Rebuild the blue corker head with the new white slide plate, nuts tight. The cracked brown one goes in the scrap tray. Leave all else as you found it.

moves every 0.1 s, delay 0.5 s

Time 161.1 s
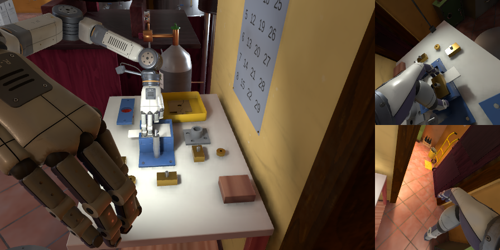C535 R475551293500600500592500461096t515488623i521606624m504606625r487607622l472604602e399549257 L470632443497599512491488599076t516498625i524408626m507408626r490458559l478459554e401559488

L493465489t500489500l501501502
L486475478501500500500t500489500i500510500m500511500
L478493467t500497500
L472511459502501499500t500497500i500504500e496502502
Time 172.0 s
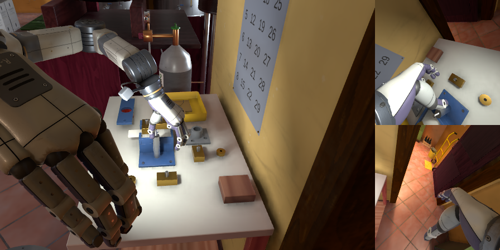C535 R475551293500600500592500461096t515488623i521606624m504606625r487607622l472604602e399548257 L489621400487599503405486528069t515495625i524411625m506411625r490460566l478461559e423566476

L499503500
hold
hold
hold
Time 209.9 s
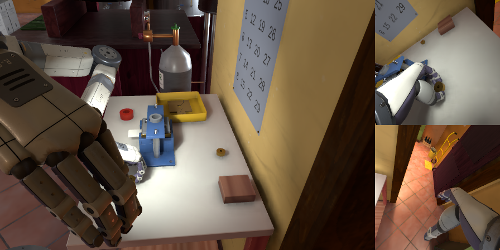C535 R475551293500600500592500461096t515488623i521606624m504606625r487607622l472604602e399548257 L463646389500600500409500460022t515473624i524436625m506435625r490460561l479460555e434585461

L504460515500478500500t501485496r499499499l500499499e505488498
L503465515500480500500t501483495e506480498
L504467516500480500500t501479494i499510497m499510496r499499499e507464501
L505466521501479500500r500498499e505451503
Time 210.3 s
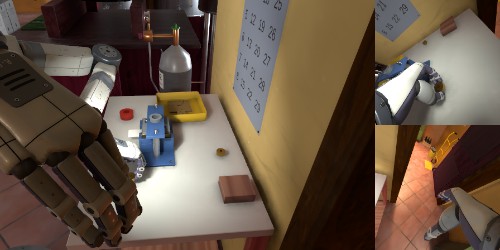C535 R475551293500600500592500461096t515488623i521606624m504606625r487607622l472604602e399549257 L463642390500600500410500456023t515473624i524436626m506435626r491460558l479460553e435583461

Re500499500 L506464525501476500500e500446506
Re500499500 L508470535501474500500t502480494e491455512
L511479545500471500500e482469520
L513489554500470500500t502481495m500510496e476480525
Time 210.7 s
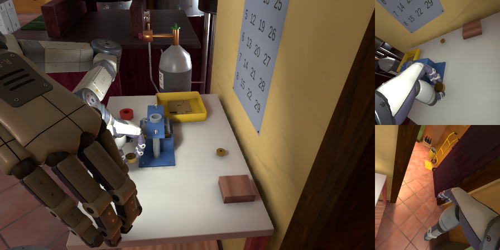C535 R475551293500600500592500461096t515488623i521606624m504606625r487607622l472604602e399549257 L464627396500600500426500433023t515474624i524436626m506435625r490458557l478459551e437577461

L513495557500469500500e476488523
L513498558501469500500e478490519
L513499557501469500500t501482495i498509497m500509496e479494518
L514499557501469500500t501483495e482494514
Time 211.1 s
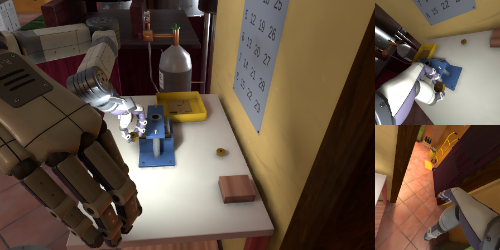C535 R475551293500600500592500461096t515488623i521606624m504606625r487607622l472604602e399548257 L466614405500600501450501414023t515473624i524437626m506435625r490457556l478458551e437559463

L513500557501469500500i498508497e485495511
L512501553501471500500e489498508
L511503548501474500500t502480494i499509497e492500506
L508506535501481500500t502478493i499510497m500510496e495503504
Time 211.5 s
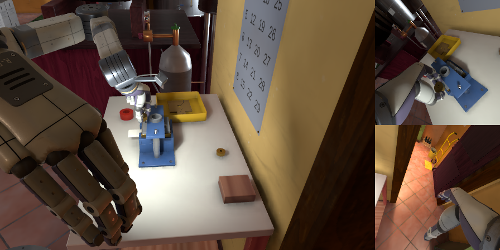C535 R475551293500600500592500461096t515488623i521606624m504606625r487607622l472604602e399548257 L470611427500600500488500401023t515473624i524437626m506435625r490457556l478458551e427553472

L505509520501488499500t502477493i499511497m500511496
L502508507500494500500
L501504502t502478493
L500501500t502479494i498510497e500505501
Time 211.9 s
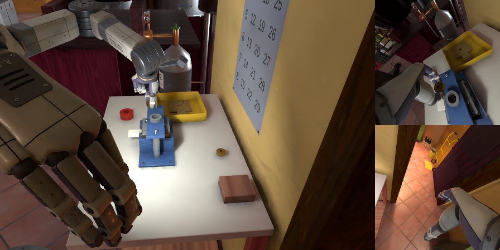C535 R475551293500600500592500461096t515488623i521606624m504606625r487607622l472604602e399548257 L474611448500600501529501404023t515474624i523437625m506436625r490457556l478458551e421552477

Lt502480494m499510496
Lt502481494i498509497
Lt502482495
Lm500509496
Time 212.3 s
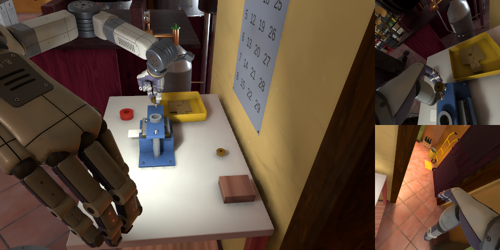C535 R475551293500600500592500461096t515488623i521606624m504606625r487607622l472604602e399548257 L476614458499600501547501412022t515473624i524437625m506435625r490457556l478458551e420553477

Lt502481495
Lm500510496
Lt501480494
hold
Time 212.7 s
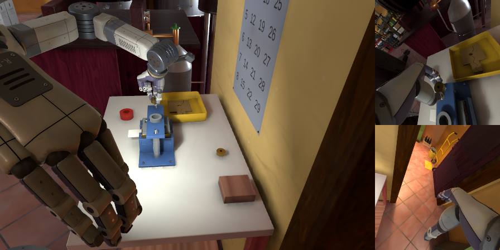C535 R475551293500600500592500461096t515488623i521606624m504606625r487607622l472604602e399548257 L476615459499600501547501412023t515473624i524437625m506435625r490457556l478458551e420554478

L500500500
L500503501
L500505502
L500506502
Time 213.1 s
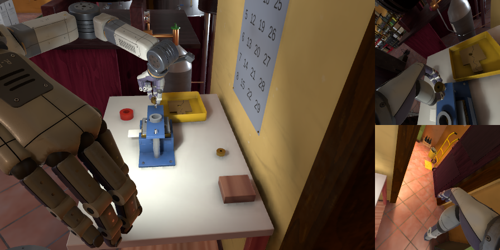C535 R475551293500600500592500461096t515488623i521606624m504606625r487607622l472604602e399548257 L476615458499600501547501412023t516474624i524437625m506436625r490457556l478458551e420554478

L500506501e500506501
L499507500499500500500
L499507500
L500504500
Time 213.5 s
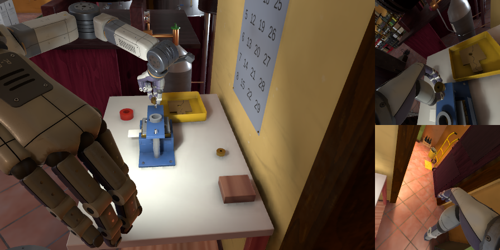C535 R475551293500600500592500461096t515488623i521606624m504606625r487607622l472604602e399548257 L476615459499600501547501412023t515474624i524437625m506436625r490457556l478458551e420554477

hold
hold
L501501500500523500500
L501501500500546500500
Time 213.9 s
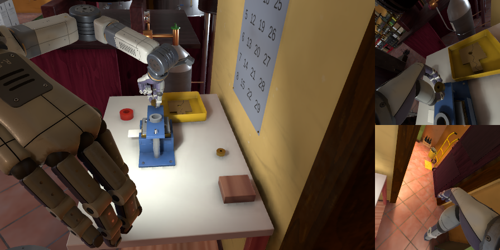C535 R475551293500600500592500461096t515488623i521606624m504606625r487607622l472604602e399548257 L476618459499600500547500412023t515474624i524437625m506435625r490457556l478458551e420556478

L500501499500561500500
L500501499500562500500t502479494i498510497e455526525
L501501499500562500500
L501500499500563499500
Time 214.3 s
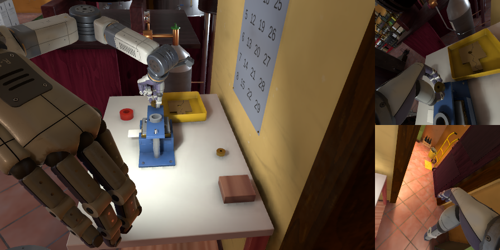C535 R475551293500600500592500461096t515488623i521606624m504606625r487607622l472604602e399548257 L476619459499600500546500411023t515474624i524437625m506435625r490457556l478458551e420556478

L500500499500563499500e440527515
L500500499500563499500
L500501499500561499500
L500501500500558499500e462493506
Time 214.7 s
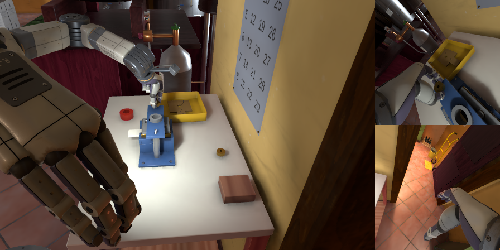C535 R474551293500600500592500461096t515488623i521606624m504606625r487607622l472604602e399548257 L476619459499600500472500404022t516473624i524437625m506435625r490457556l478458551e407564485

L500501500500554499500e477476505
L500500500500549499500e489468504
L500500500500546500500
L500500500500545500500
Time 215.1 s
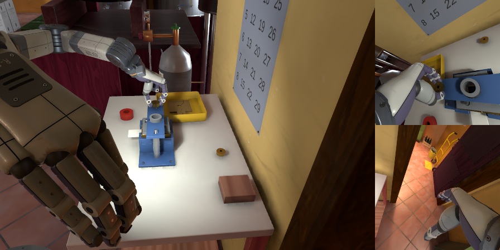C535 R474551293500600500592500461096t515488623i521606624m504606625r487607622l472604602e399548257 L476619458499600501410500456022t515474624i523437625m506436625r490457556l478458551e386573490

L500501500499546500500
L500501500499549500500e523508497
L500501500500555500500
L500501499500560500500
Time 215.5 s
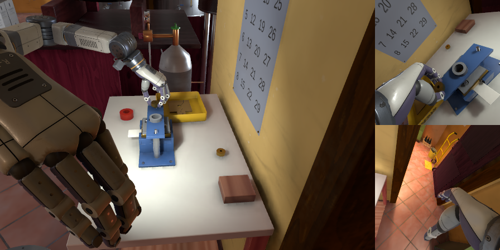C535 R475551293500600500592500461096t515488623i521606624m504606625r487607622l472604602e399548257 L476619458500600501403500523022t516473624i523437625m506436625r490457556l478458551e375567492

L500501500500563500500t499480494
L500501500500563500500
L500501500501564500500
L500501500501564501500
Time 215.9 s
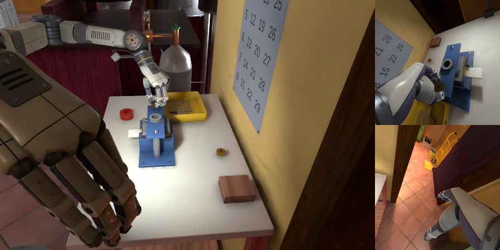C535 R474551293500600500592500461096t515488623i521606624m504606625r487607622l472604602e399548257 L476619458501600500434500575022t517473624i523437625m506436625r490457556l478458551e381566492

L500501500501564501500
Re500501500 L500500500501564501500e544490473
L500500500501563501500
L501500500501554501500t499488497i499506498m500505498
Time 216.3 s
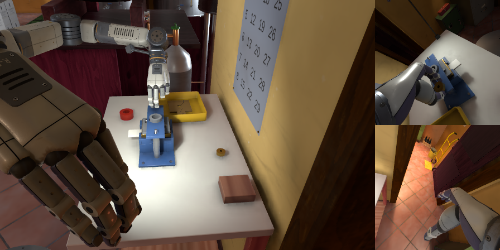C535 R474551293500600500592500461096t515488623i521606624m504606625r487607622l472604602e399548257 L476619458502600499509501600022t517474624i524436626m506436625r490457556l478458551e399564488

L500501500502534501500t500498500i500501500m500501500
L500500500502505501500t500502500i500498500m500498500
L500500500502473501500t499504500i500496500m500496500
L501501500502451501500t499506500i500491500m500492500r500501501l500501501
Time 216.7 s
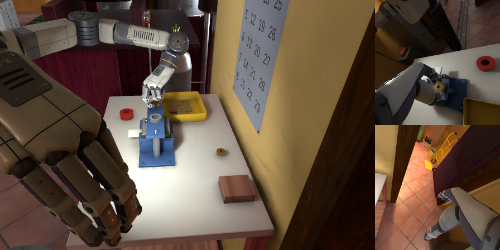C535 R475551293500600500592500461096t515488623i521606624m504606625r487607622l472604602e399548257 L476619459502600498580500561022t517474624i524437625m506436625r490457556l478458551e417561480

L500500501501440501500t499506500i500491500m500493500r500501502l501502503
L500500501501438500500t499502500m500496500r500502506l500502505
L499499500500437500500i500499500r500501504
Re500499500 L499499500500437500500r500502507e448514525
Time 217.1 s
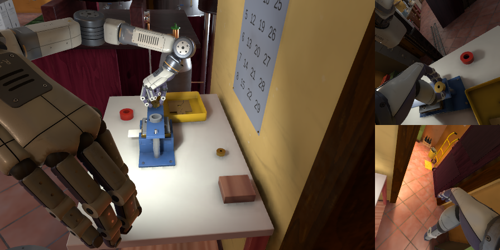C535 R475551293500600500592500461096t515488623i521606624m504606625r487607622l472604602e399548257 L476619459500600499595500532026t517476625i524435626m506434625r490457556l478458551e423559476

L499499500500437500500t499499500i500502500r500501505l501500502
L500500499500438499500
L500500500500437499500l501500502e445513514
L499500500500440499500r500500501l500500502
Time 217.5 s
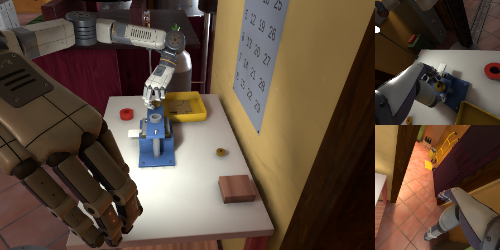C535 R475551293500600500592500461096t515488623i521606624m504606625r487607622l472604602e399548257 L476619459500600501546499589040t516481625i524425626m506427625r490459560l478461555e414561482

L499499499500445499500
L499500499500449499500e469496504
L500500499500453499500l500500501
L500500499500455499500
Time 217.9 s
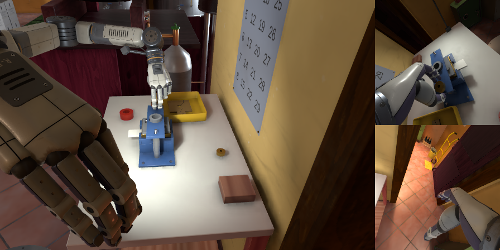C535 R475551293500600500592500461096t515488623i521606624m504606625r487607622l472604602e399548257 L476619459499600501465499594038t515480625i524427626m506427625r490460565l479461557e394566489

L500500499500455500500e498500500
L500500500500453500500
L501500500500451500500
L501500500500448500500e528500497
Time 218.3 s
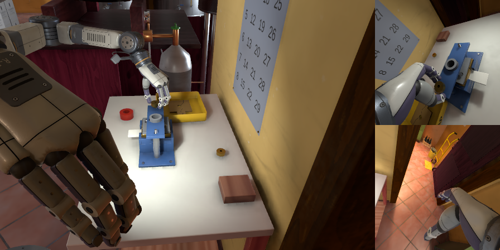C535 R475551293500600500592500461096t515488623i521606624m504606625r487607622l472604602e399548257 L476619459500600500412499547037t515479625i524427626m506427625r490460566l479461559e378567492

L501500500500443500500
L502500500500440500500
L501501500501438500500
L501500500501437500500
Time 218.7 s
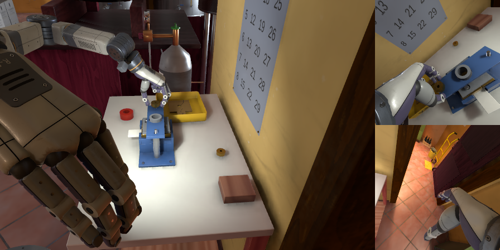C535 R475551293500600500592500461096t515488623i521606624m504606625r487607622l472604602e399548257 L476619459500600500401500489037t515479625i524427626m506427625r490460566l478461560e376566492

L500500500501437501500
L500500500500442501500
L499500500500451502500
L499500500500459501500
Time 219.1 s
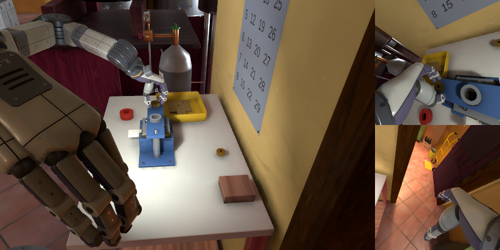C535 R475551293500600500592500461096t515488623i521606624m504606625r487607622l472604602e399548257 L476619459500600499434500424037t515479625i524427626m506427625r490460566l478461560e390565490

Re500500501 L499500500500464501500t500495500i500506500m500505500e522490486
L500500499500476501500t500494500
L501499500500487500500i500507500m500505500
L500500500t500495500i500505500m500505500
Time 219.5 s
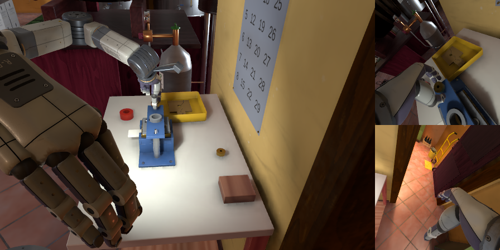C535 R475551293500600500592500461096t515488623i521606624m504606625r487607622l472604602e399548257 L476619459501600500508500400037t515479625i524427626m506427625r490460566l478461560e410562483

Lt500499500i500502500m500501500
Lt501488497i499507498m500505498r500500499l500500499
Lt502476492i498512496m500510496r500500497l501500497
Lt503469488i498516494m500514494
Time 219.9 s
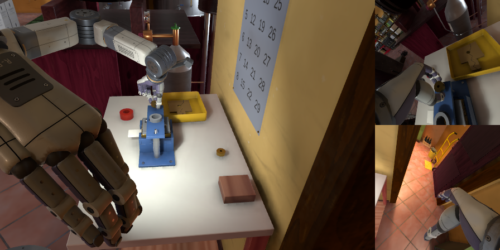C535 R475551293500600500592500461096t515488623i521606624m504606625r487607622l472604602e399548257 L476619458500600500546500411028t515475625i524432626m506431625r490460566l478461560e419559479

L500500500500511500500t503471489r500500497
L500500500500532500500t503470489i497516495m499516494r500500497l501500498
L499500500500551500500t503470488r500500497l500500498
L499500500500561500500t503471489m499515494r500500497l500500498
L499500500500563500500t502473490i498514495m500513495r500500497l500500498e449520523
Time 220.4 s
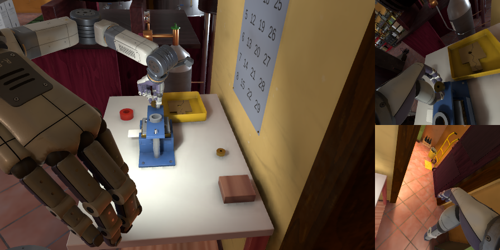C535 R475551293500600500592500461096t515488623i521606624m504606625r487607622l472604602e399548257 L476619459500600500548500412023t515472624i524435626m506433625r490460565l479461559e420559478

L500500500500563500500t501476492i498513496m500511496l500499498
L500500500500563500500t500477492i499512496r500499497l500499498e440527518
L500500501500563500500t500479493i498511497m500510497l500499498
L500500501500561499500t500480494m501509497
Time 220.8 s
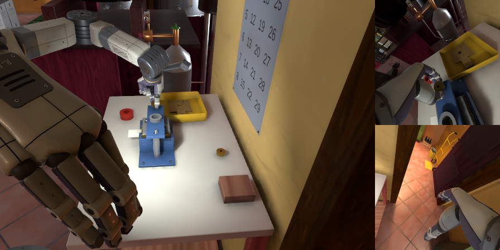C535 R475551293500600500592500461096t515488623i521606624m504606625r487607622l472604602e399548257 L476619458500600500515500401022t516471624i524436625m506434625r490460561l479461555e414561482

L500500501500559499500t499481494i498510497r499499499l500499499e457501506
L500501501499557500500t499482494i499510497m500508497e470484505
L500500501499552500500t499483495i499509497m500508497r499499499l500499499e485477503
L501500501499548500500r500498499
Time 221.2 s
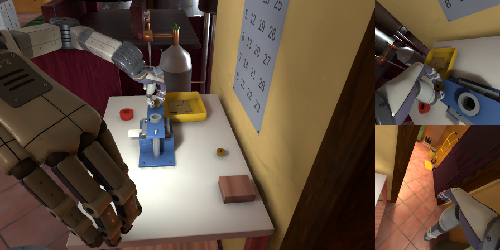C535 R475551293500600500592500461096t515488623i521606624m504606625r487607622l472604602e399548257 L476619458499600500437499422022t516472624i524436625m505434625r490460558l479460553e394568489

L501500501499545499500t499481494
L501500501499545500500t499480493i498510497m500509496
L501500501499546500500t499479493e519506498
L501500500499550501500t499478493i498511497m500510496
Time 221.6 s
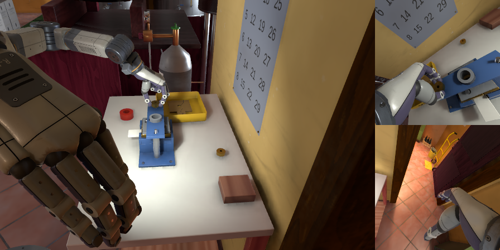C535 R474551293500600500592500461096t515488623i521606624m504606625r487607622l472604602e399548257 L476619458499600501400499490022t516472624i524436626m506434625r490459557l478459551e377570492

L501500500499556501500t500476492i498512496m500511496
L502500500499562501500t500475491i498513496
L502500500499563501500
L502500500499563501500i498512496
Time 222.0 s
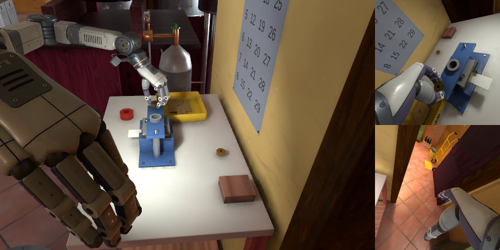C535 R474551293500600500592500461096t515488623i521606624m504606625r487607622l472604602e399548257 L476619459500600501413500550022t516472624i524436625m506434625r490457556l478458551e377566492

L501500499500563501500t499476492
L501500499500564501500
L501500499500564501500t499477493e548490472
L501500499500563501500t499478493i498511497
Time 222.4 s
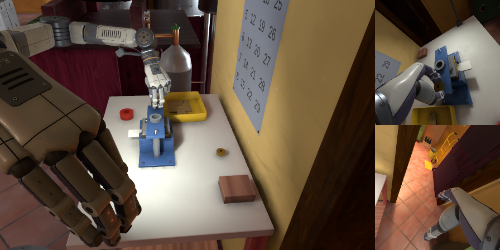C535 R474551293500600500592500461096t515488623i521606624m504606625r487607622l472604602e399548257 L476619459500600501467499594022t516472624i524436625m506434625r490457556l478458551e391566490

Re500500500 L501500499501562501500t499481494i498510497m499510496e532489477
L501500499501547501500t500491498i499504499m500504499
Lt500500499i500499500m500499500
L501500499500490501500t500502500i500498500m501497500
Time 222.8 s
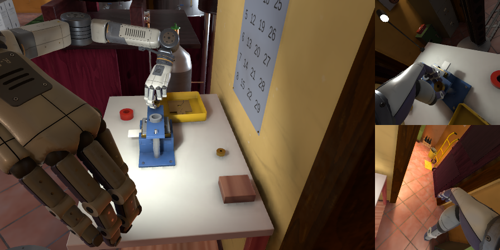C535 R475551293500600500592500461096t515488623i521606624m504606625r487607622l472604602e399548257 L476619459501600500547499588022t516472624i525436625m506434625r490457556l478458551e411562483

L500500499500462501500t499504500i500496500m500496500
L500500500500445500500t499507500i499493500m500493500r500501502l500501501
L500499500500439500500i499493499r500502506l501502506
L500499500500437500500t500503500i499496500m500498500r500501504l500501504
